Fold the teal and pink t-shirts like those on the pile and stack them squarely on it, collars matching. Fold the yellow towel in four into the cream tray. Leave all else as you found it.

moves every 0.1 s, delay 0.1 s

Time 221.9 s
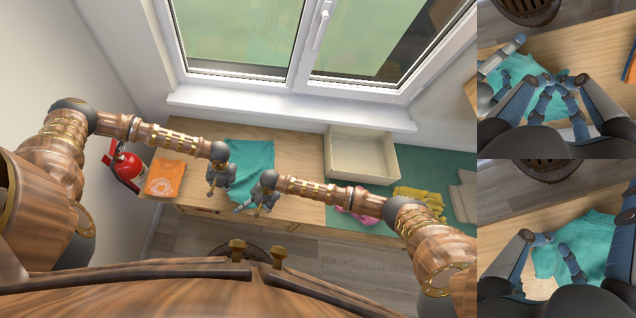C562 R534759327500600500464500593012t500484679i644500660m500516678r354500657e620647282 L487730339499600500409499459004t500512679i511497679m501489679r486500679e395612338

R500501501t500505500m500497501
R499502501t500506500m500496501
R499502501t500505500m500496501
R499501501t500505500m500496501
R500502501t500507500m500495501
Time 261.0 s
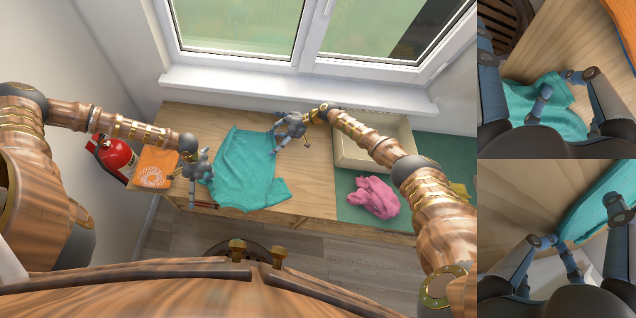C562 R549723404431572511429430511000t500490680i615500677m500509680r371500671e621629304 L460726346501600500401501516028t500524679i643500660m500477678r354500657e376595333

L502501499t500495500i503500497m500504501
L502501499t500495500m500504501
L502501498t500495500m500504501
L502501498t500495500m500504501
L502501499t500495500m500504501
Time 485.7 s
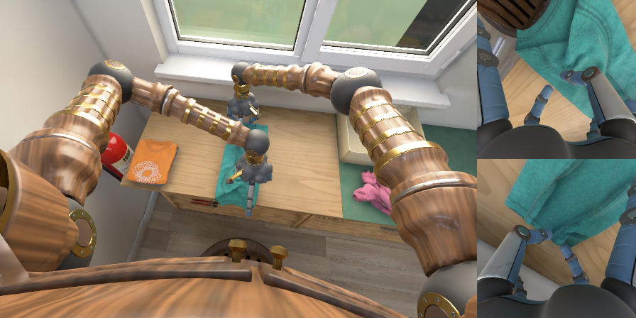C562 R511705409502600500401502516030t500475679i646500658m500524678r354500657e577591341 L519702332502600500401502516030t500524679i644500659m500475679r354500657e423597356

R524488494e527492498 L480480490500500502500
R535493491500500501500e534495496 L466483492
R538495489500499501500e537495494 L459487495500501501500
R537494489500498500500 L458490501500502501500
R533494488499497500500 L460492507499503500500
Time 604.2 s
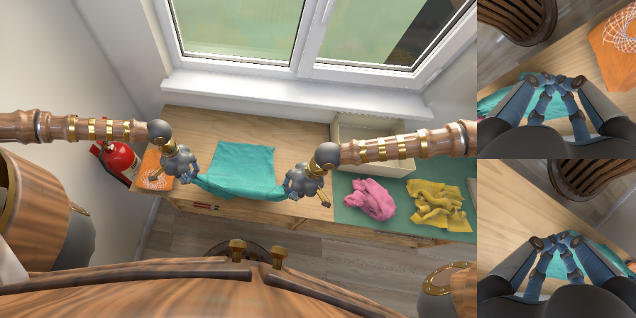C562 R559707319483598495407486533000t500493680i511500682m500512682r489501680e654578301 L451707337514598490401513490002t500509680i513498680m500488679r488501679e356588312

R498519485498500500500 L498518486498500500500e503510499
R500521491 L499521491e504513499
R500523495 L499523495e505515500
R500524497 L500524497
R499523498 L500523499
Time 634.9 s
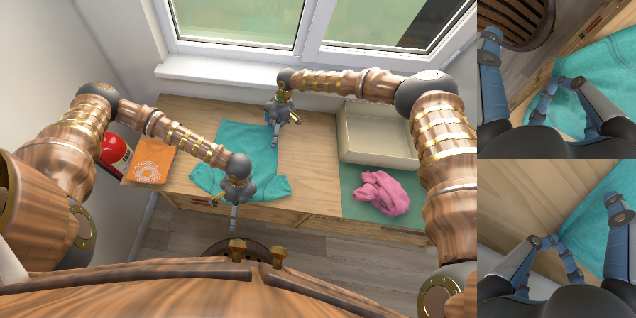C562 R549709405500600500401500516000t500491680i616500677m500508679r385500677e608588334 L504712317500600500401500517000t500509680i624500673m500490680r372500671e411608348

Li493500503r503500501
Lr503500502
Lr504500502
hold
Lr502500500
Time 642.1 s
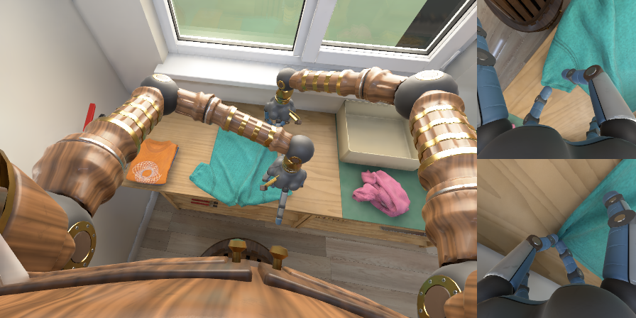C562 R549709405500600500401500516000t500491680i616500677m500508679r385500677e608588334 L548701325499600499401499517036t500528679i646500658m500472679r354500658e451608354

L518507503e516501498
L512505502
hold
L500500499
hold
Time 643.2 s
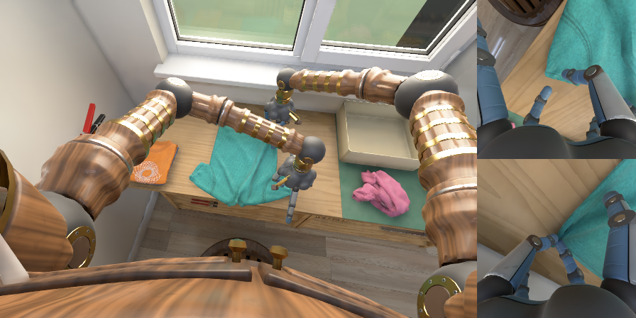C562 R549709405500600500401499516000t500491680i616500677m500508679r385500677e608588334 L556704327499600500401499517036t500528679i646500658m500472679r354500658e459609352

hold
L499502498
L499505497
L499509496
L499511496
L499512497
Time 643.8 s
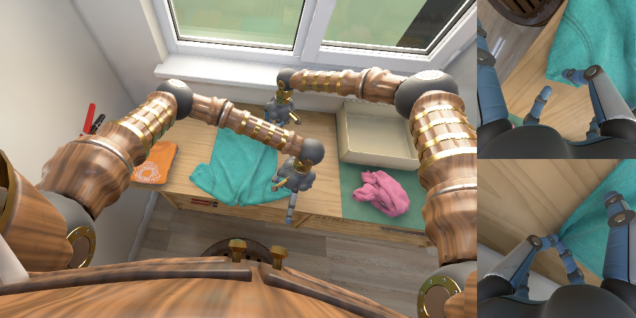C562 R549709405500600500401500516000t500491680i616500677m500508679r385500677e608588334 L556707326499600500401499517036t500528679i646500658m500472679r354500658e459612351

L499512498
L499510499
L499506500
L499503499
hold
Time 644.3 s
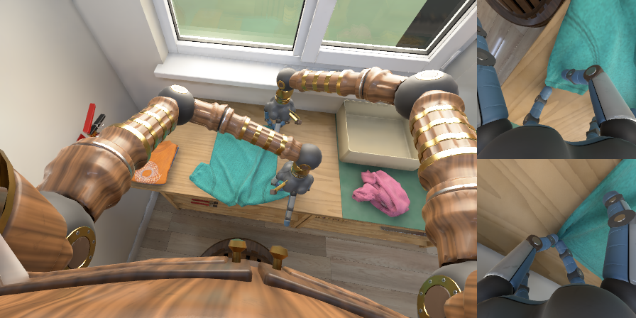C562 R549709405500600500401500516000t500491680i616500677m500508679r385500677e608588334 L556712326499600500401499517036t500527679i646500658m500472679r354500658e460614350

hold
L499502500t500496500m500505500
L498502500
L497502499t500496501m500505500
L496502499t500497501m500505500
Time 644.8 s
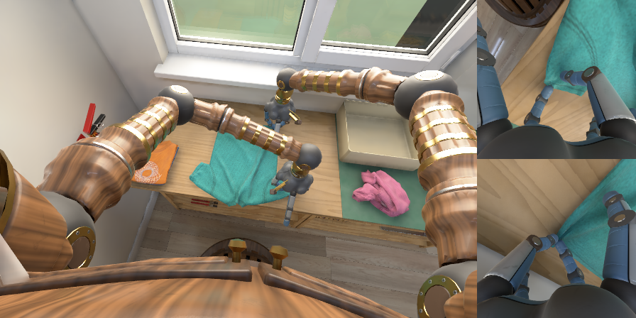C562 R549709405500600500401500516000t500491680i616500677m500508679r385500677e608588334 L556712326499600500401499517026t500522678i646500658m500477679r354500658e459614350

Lt500497501m500505500
L497502499t500496501m500505500
L497502499t500496501m500505500e498498501
L497502499t500496501m500505500
L497502499t500496501m500505500
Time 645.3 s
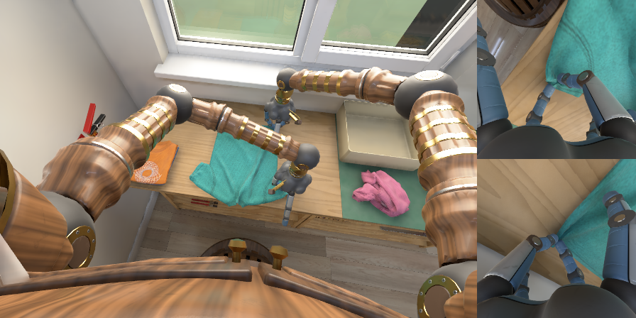C562 R549709405500600500401500516000t500491680i616500677m500508679r385500677e608588334 L555712326499600500401499517012t500515678i646500658m500483679r354500658e459613351

L497502499t500496501m500505500
L497503499t500496500m500506499
L497503499t500501500m500506499
Lm500507499
L498503499m500507500
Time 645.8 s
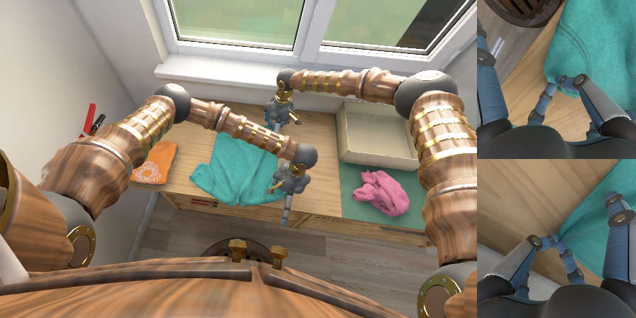C562 R549709405500600500401500516000t500491680i616500677m500508679r385500677e608588334 L554712326500600500401500517002t500510678i646500658m500489680r354500658e457613351

L497503499m500508501
Lm500508500
Lt500489494i498500501m500515489r502500501
Lt500478487i495500504m500529477r505500504
Lt500471481i492500506m500540466r508500507
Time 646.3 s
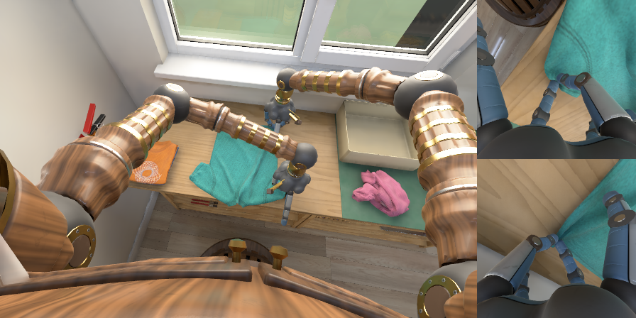C562 R549709405500600500401499516000t500491680i616500677m500508679r385500677e608588334 L554712326500600500401500517000t500513679i644500659m500493682r357500660e457613351

Li492500506m500541467r507500506
Li492500506r506500504
Li492500505r505500504
Li492500505r505500503
L498502499i492500505r506500504
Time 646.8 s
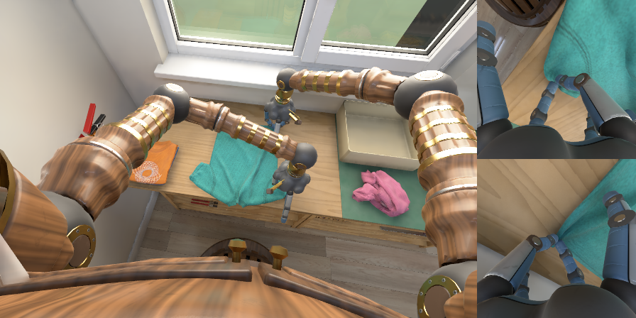C562 R549709405500600500401500516000t500491680i616500677m500508679r385500677e608588334 L554712326500600500401500517000t500511678i632500668m500491681r368500669e456613351

L500499499i492500505
L504496498i492500505r505500503
L507494497i492500504r502500501
L509495496i492500504r501500501
L510497495r502500501
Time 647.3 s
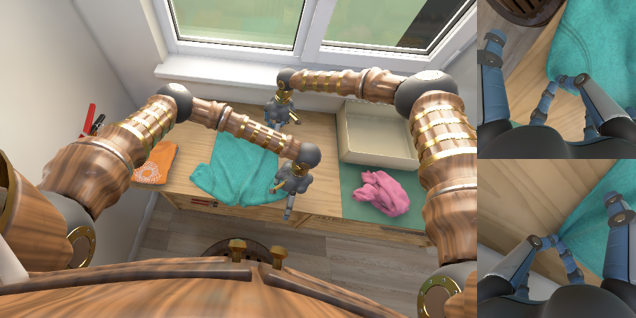C562 R549709405500600500401500516000t500491680i616500677m500508679r385500677e608588333 L556710325499600500401499516000t500511678i620500675m500491681r375500673e459613351

L511499496r501500500
L511500497r498500499
L509500497r501500500
L506499497r501500501
Lr500500499
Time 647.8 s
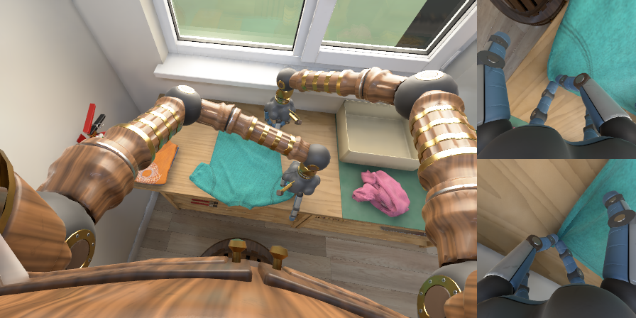C562 R549709405500600500401500516000t500491680i616500677m500508679r385500677e608588334 L562710324499600500401499517000t500511678i616500677m500491681r376500674e465613350

L500499499r500500499
Lr499500499
Lr504500502
L499499499r506500503
R498498499500500498500 L497494499500500498500r505500502
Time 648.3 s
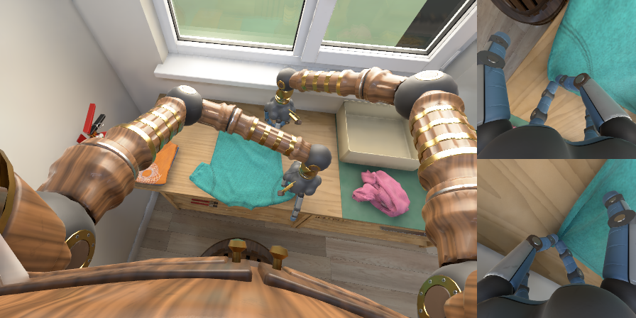C562 R549709405500600500401500516000t500491680i616500677m500508679r385500677e608588334 L562710324499600500401499517000t500511678i616500677m500491681r379500675e465613349

R497496499499500497500 L494488500500500497500r503500501e488494506
R496494499499500495500 L490482501499500496500r503500501e480492508
R495493499499500494500 L486479501498500494500r503500501e472494507
R493493499499500493500 L483478501499500494500
R493493499499500493500 L482478502499500494500
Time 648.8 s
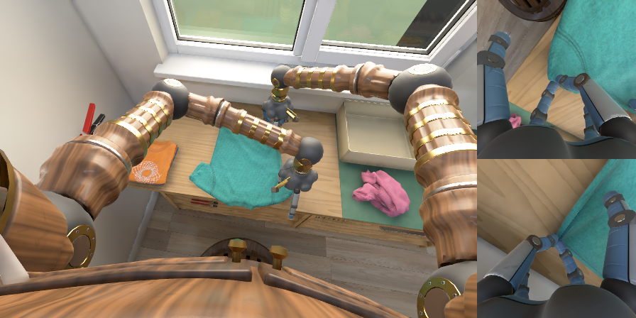C562 R548706405507600499402507516000t500491680i616500677m500508679r385500677e604586336 L558702324507600499402507517000t500510678i616500677m500491681r384500677e457610352

R493493499499500493500 L480479503499500494500
R494494500499500493500 L478481503499500494500
R493495499499500493500e474497508 L477484502498500494500
R492496499499500493500 L476485502498500494500
R492496499499500493500 L474487503499500494500
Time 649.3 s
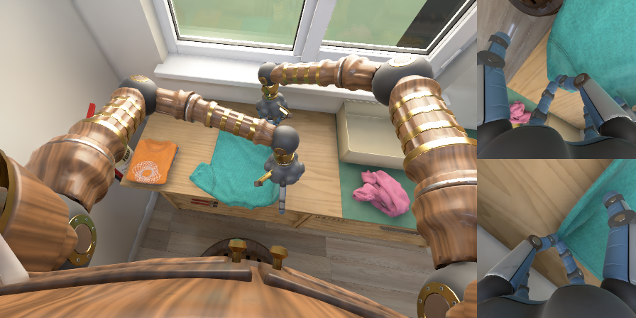C562 R544704405521598496404522516000t500491680i616500677m500508679r385500677e591583340 L546691326520598496404521516000t500510678i616500677m500491681r385500677e431608353

R492496499499500493500 L473490504499500494500e457494494
R492497499499500493500 L473493504499500494500
R492498499499500494500 L472495503499500494500
R492499500499499494500 L472498503498500495500
R492499499499499493500 L473501503498500495500
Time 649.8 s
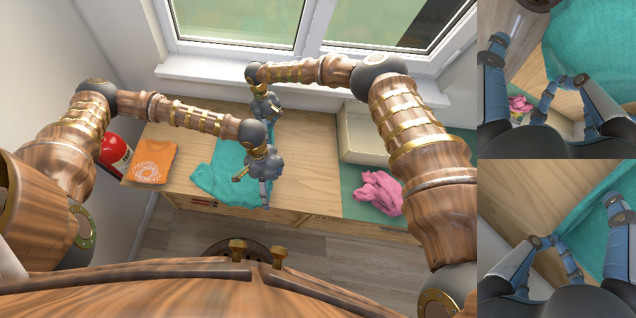C562 R541702405533594494407534515000t500491680i616500677m500508679r385500677e579584342 L531687329532595495407532516000t500510678i616500677m500491681r385500677e407606347

R492501499500500493500 L474504503499500494500
R492502499500500493500 L474506503499500494500
R493502499499500493500 L474509503499500494500
R494502499499500493500 L476511503499500494500
R495503499499500494500 L478513502499500494500e470497479
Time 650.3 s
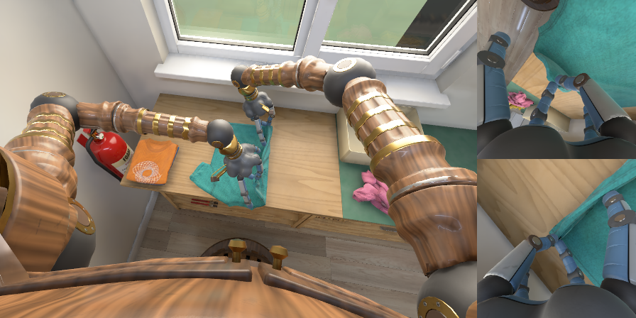C562 R537703405544589493412545514000t500491680i616500677m500508679r385500677e568587343 L518690331542591493411542515000t500510678i616500677m500491682r385500677e389607337

R495504498499500494500 L479515502499500494500
R495505499500500493500 L481518502499500494500
R495505499500500493500 L482520502499500494500
R495506498499500493500 L484520502499500494500
R497505498499499494500 L487520502499499495500
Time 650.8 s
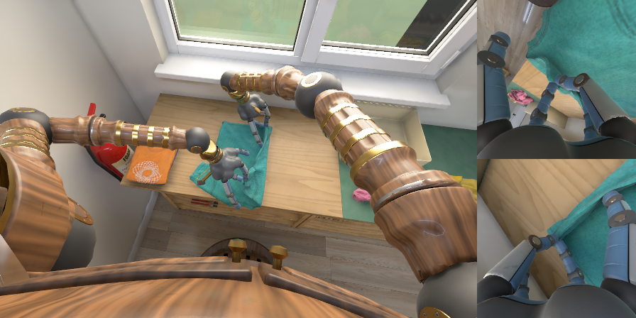C562 R535706406555583491418556513000t500491680i616500677m500508679r385500677e552594340 L508700333552585491416553514000t500510678i616500677m500491682r385500677e375607324

R498504498500499495500 L491517501499500496500
R500502499500500496500 L495512500499500497500
L498506499
R501499497501500499500
hold
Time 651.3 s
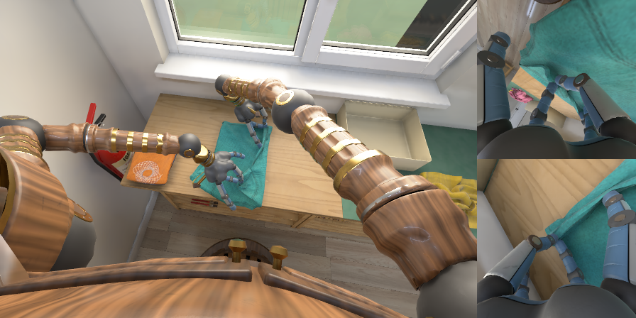C562 R534708406561579490422562513000t500491680i616500677m500508679r385500677e539602334 L504707333557581490420558513000t500510678i616500677m500491682r385500677e371608319

hold
hold
hold
R502498497 L502499498
R502497496 L503499498
R502497496
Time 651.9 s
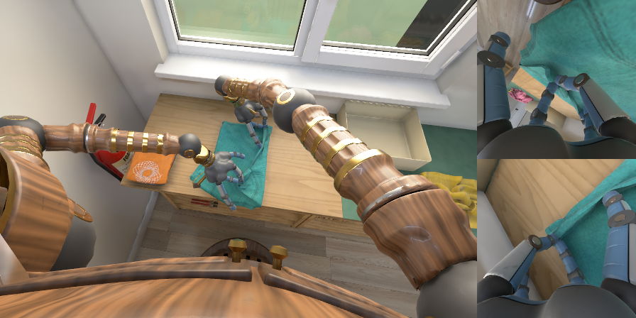C562 R534708406561579490422562513000t500491680i616500677m500508679r385500677e540601335 L504707333557581490420558513000t500510678i616500677m500491682r385500677e371608319

hold
hold
hold
R502498497t500526482i502500499m500466474r498500499 L501499498t500478485i502500499m500539470r498500499
R503497497t500511490i513500493m500483487r487500493 Lt500491492i513500493m500520483r487500494
Rt500493497i521500488m500506497r477500487 L502499498t500508499i517500491m500495495r477500487
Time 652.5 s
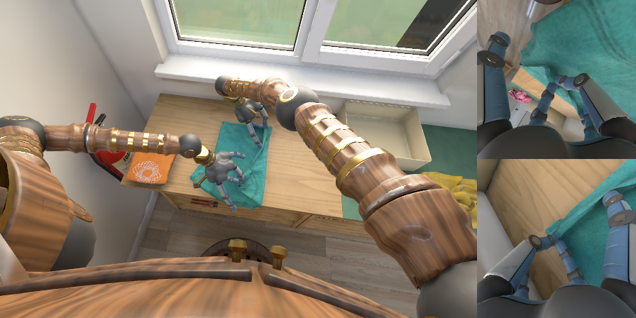C562 R534708405561579490422562513000t500490680i620500675m500508678r381500675e542600336 L505707333557581490420558513000t500510677i620500675m500490681r380500675e371608319

R503497498t500484500i519500488m500517500r473500482 Lt500515501i522500486m500482500r481500488
Rt500484500i516500489m500520502 L502498499t500517503i518500487m500483499r484500489
R503497497t500490501i512500491m500514503 Lt500509502i513500490m500488501r489500491
Rt500498500m500505502 Lt500502501m500497500
R503497498m500500501 L502499498
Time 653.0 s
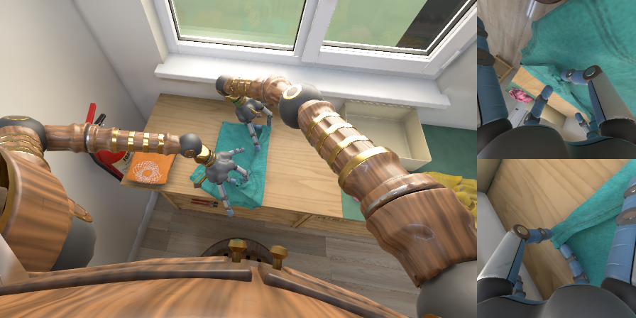C562 R535707405561579490422562513032t500474679i645500659m500526679r354500658e544599337 L505706333557581490420558513032t500526679i646500658m500475678r355500659e371608320

R503497498t500501500 Lt500499500
R503497497t500501500 L502499498
hold
R502499498500500501500 L501499499
R500499498500500504500 L500499499501500503500
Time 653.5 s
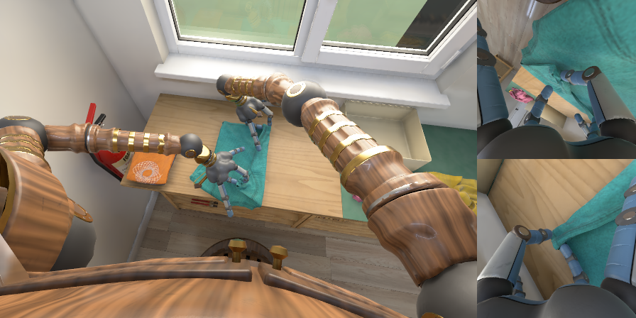C562 R536707405561579490422562513030t500475679i645500659m500525679r354500657e545598337 L505706333557581490420558513031t500525679i646500657m500475679r354500658e371609320

R499499498501500507500 L499499499501500506500
R499500499502500511500e526486509 L498499499501500509500
R499500499502500514500 L497499500502500512500
R498500499502500516500 L496499500503500514500
R497501499503500518500 L496500499503501516500
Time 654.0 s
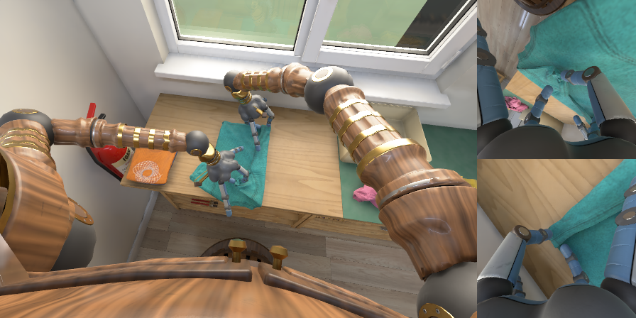C562 R534707405543590493411543514030t500475679i645500659m500525679r354500657e563590342 L503706333542591493410542514030t500525679i646500657m500475679r354500658e377607326

R498502499503500519500 L496502500503500517500
R499502499503500519500 L497503500503500517500
R498502499503500519500e541502495 L497503499503500517500
R498503499502500518500 L497503500503500517500
R497502499502501516500 L496503500503500516500
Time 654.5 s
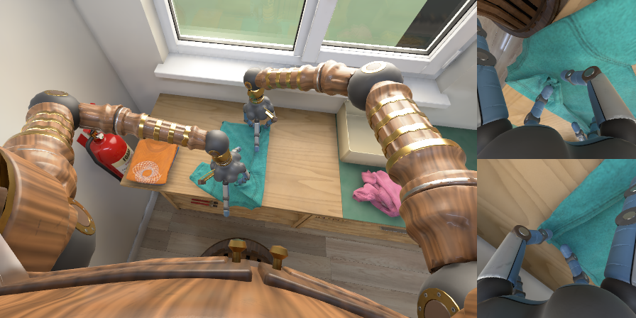C562 R531709406514599498402514515030t500475679i645500659m500525679r354500657e583588341 L500708334515599497402515516030t500525679i646500657m500475679r354500658e389606337

R496501499502501514500 L494503500503500515500
R496500500502500511500 L494502500502501512500
R497500499501500508500 L495501499501501508500
R498499499501500505500e503504499 L497501499501500504500
R500499499
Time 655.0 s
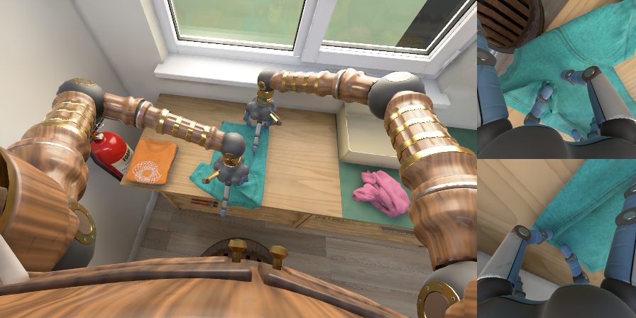C562 R528710406493600501402493516030t500475679i645500659m500525679r354500657e595592337 L495709334493600501402493517030t500525679i646500657m500475679r354500658e403604346

hold
hold
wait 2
R500499499
R500500500
hold
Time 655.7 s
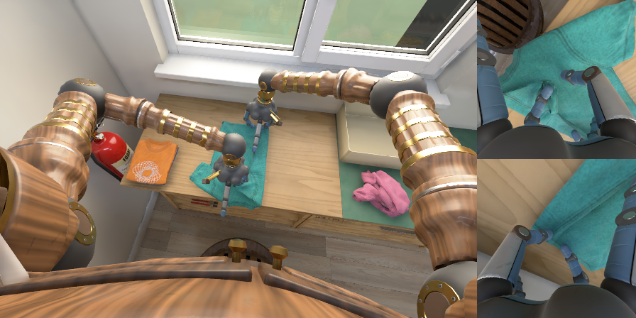C562 R528710406492600501402492516030t500475679i645500659m500525679r354500657e596592337 L496710334493600501402493516030t500525679i646500657m500475679r354500658e403604346

hold
hold
R500492499500500498500 L500492499500500499500t500503500m500497500
R499485499500500497500 L499485499499500497500
R497482499499500496500 L497482499499500496500t500502500
R495484499499500495500 L495482500499500496500
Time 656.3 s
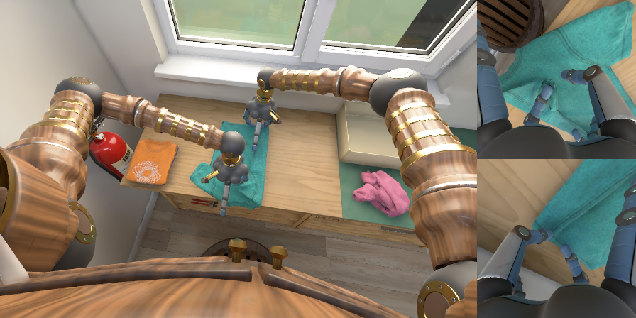C562 R527708406495600501401495516030t500475679i645500659m500525679r354500657e595590338 L495707334495600500402495517035t500527679i646500657m500473679r354500658e401603345

R490488500 L489486502500500497500
R485492501 L483490503e481486495
R479495502e476500506 L476493504
R474496502 L471494505
R470497502 L466495507
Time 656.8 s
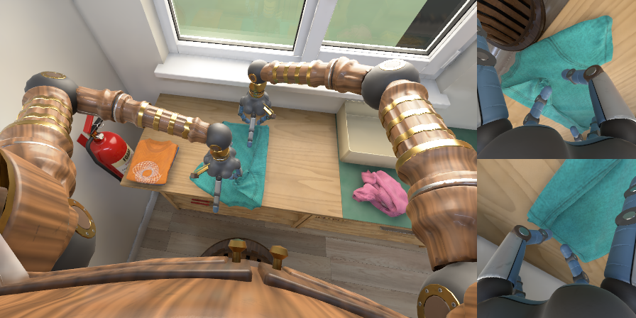C562 R521702407499600500401499516030t500475679i645500659m500525679r354500657e588586340 L488700336500600500401500517036t500528679i646500657m500472679r354500658e390596342

R469498503 L466497506
R470499503 L469499505
R473500503e466505502 L472500505
R474500503 L473503506
R474502503 L474506505
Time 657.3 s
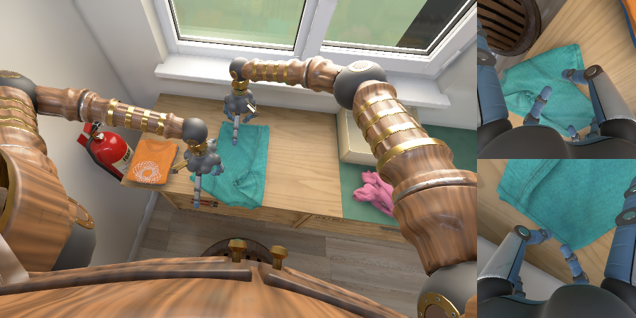C562 R504702410499600500401499516030t500475679i645500659m500525679r354500657e573588342 L470699340500600500401500517036t500528679i646500657m500472679r354500658e375588333

R475504503 L476507505
R477504502 L479507504
R482503501 L484507502
R487503501 L488506502
R494501500 L494503501
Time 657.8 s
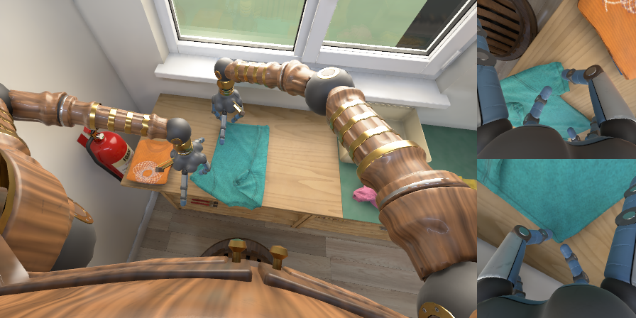C562 R491704412499600500401499516030t500475679i645500659m500525679r354500657e556593340 L457703343500600500401500517036t500528679i646500657m500472679r354500658e367585326

hold
hold
R502499498500500500500
R501499498
hold
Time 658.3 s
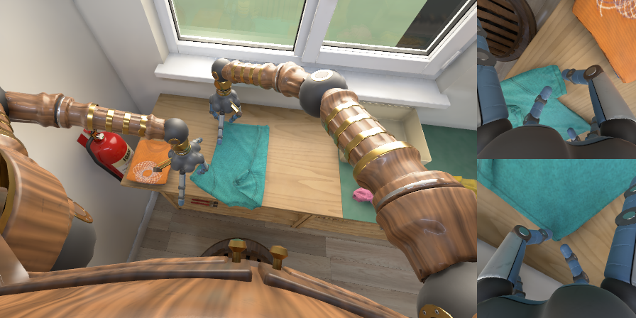C562 R489705412499600500401499516030t500475679i645500659m500525679r354500657e555593340 L456704343499600500401499517036t500528679i646500657m500472679r354500658e366585325

hold
hold
R501501499 L501502498
R500503499 L502505497
R498506499 L502508496
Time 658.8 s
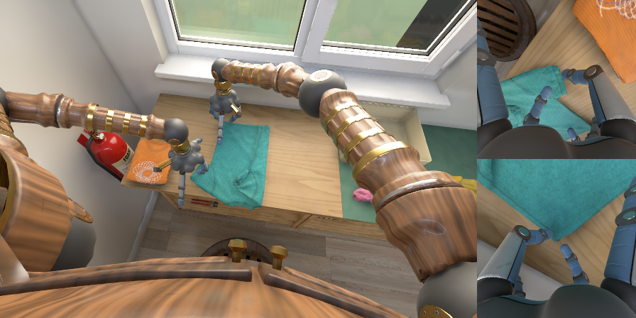C562 R489706412499600500401500516030t500475679i645500659m500525679r354500657e554594340 L456705343499600500401499517036t500528679i646500657m500472679r354500658e366586325

R498509499 L501511495
R499511499 L501512497500500500500e504507502
R501511499 L501512499e504506503
R501508498 L501509499
R501505498 L501506498
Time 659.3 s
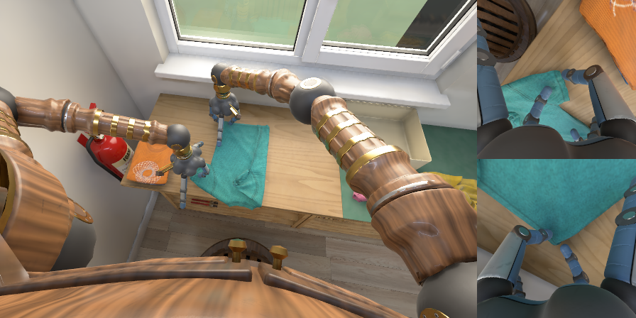C562 R488711413499600500401500516030t500475679i645500659m500525679r354500657e549598338 L456711342500600500401500517036t500528679i646500657m500472679r354500658e368589326

R501502498
hold
Lm501499501
hold
Rt500502501m500497500 Lt500497500m501501501
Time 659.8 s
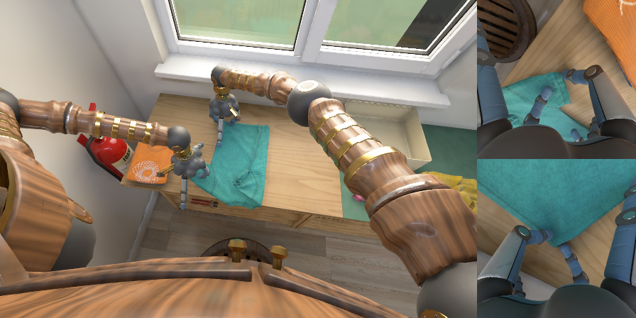C562 R488712413500600500401500516029t500476678i645500659m500525679r354500657e548599338 L456712342500600500401500517035t500528679i646500657m500473678r354500658e368590326

R502501498t500504500m500495500 L501501499t500495500m501504501
R503501497t500504500m500494500e494500499 L502501499t500495500
R503501497t500504500m500494499 L502501499t500495500m500504500
R502500498t500503501m500494500 L502501499t500495500m500505500
R503500498t500503501m500495500 L502501499t500495500
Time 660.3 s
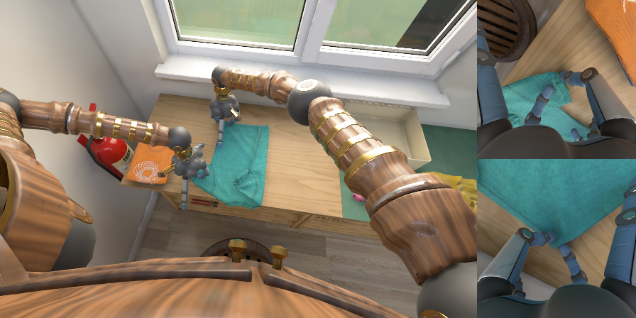C562 R489712413500600500401500516016t500483678i645500659m500518679r354500657e548598338 L457712342500600500401500517023t500521679i646500657m500479678r354500658e368591326

R503501498t500504501m500495500 L503500499t500495500m500503501
R503501498t500504500m500494499 L503500499t500495500m500503501
R503501497t500504501m500494500 L503501499t500495500m500503501
R503501497t500504501m500494500 Lt500494500m500504501
Rt500499500m500493499 L502500499t500494500m500504501
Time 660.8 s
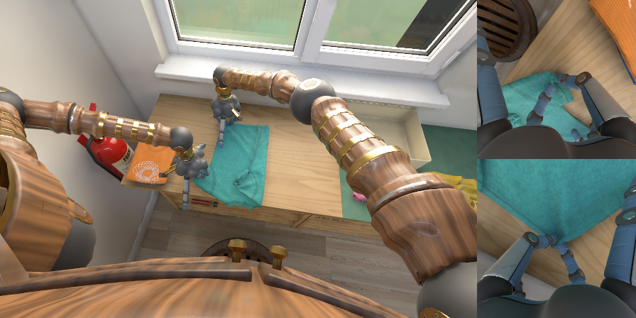C562 R490712413500600500401500516003t500489679i645500659m500512680r354500657e550598339 L458712342500600500401500517007t500513679i646500657m500486678r354500658e369591327

R503501497m500491500 L502501499t500494500m500504501
R504502497m500491499 L503501499t500493499m500505500
Rt500507497i500500499m500490493r501500501 Lt500492497m500507497
R504503498t500518490i497500502m500477481r506500505 Lt500481489i496500503m500522486r505500505
Rt500527483i494500505m500465469r508500506 L502502499t500472481i493500506m500535474r508500506
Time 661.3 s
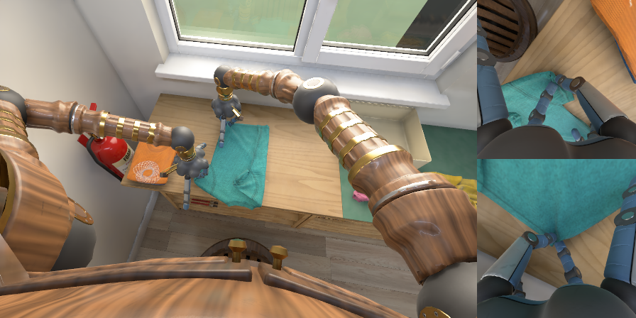C562 R491712413499600500401499516000t500489678i641500662m500509681r356500659e552597339 L459712342500600500401500517000t500509681i645500659m500490680r355500658e370591327

R503502498t500526482i494500505m500461467r508500506 L502502499t500469478i492500506m500539470r508500506
Ri495500504r508500506 Li492500506r508500506
Rt500524483i495500503r508500505 Li492500506r508500506
Ri496500503r508500505 Li492500505r508500505
Ri497500502r508500505 Li492500505r508500505
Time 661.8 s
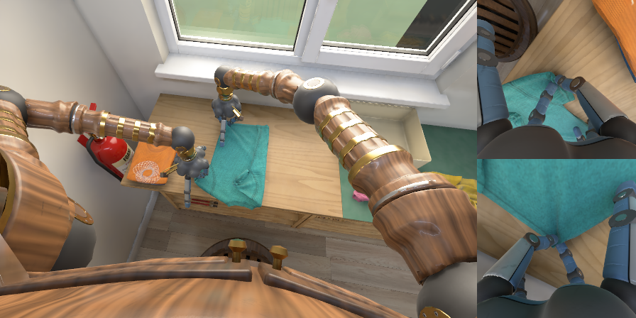C562 R491712413499600500401499516000t500491678i631500669m500510681r368500668e552597339 L459712342500600500401500517000t500509681i634500667m500490680r367500668e370592327

Ri496500503r508500504 Li492500505r508500505
Ri498500501r508500504 Li492500505r508500505
Rr506500504 L501501499i491500505r509500505
R504500498500500501500 L503497499500500501500
R505498498501500502500i497500502r505500503 L506490498501500503500i495500502r504500502
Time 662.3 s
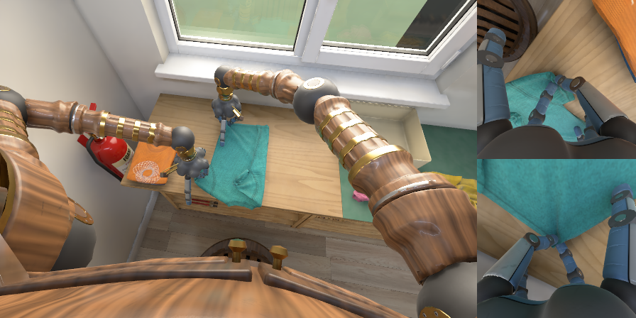C562 R491712413498600500401498516000t500491678i628500671m500510681r379500674e554597339 L460712342499600500401499517000t500509681i620500675m500490680r381500676e370591328

R505495498501500505500i495500503r506500503 L510482498501500505500i496500501r503500501
R505491497501500507500i496500502 L513477497501500506500i497500501
R506490497501500507500 L515475496501500507500
R507490497501500507500i498500501 L517476495501500507500r501500500
R507491497501500508500i497500502 L519478496501500506500
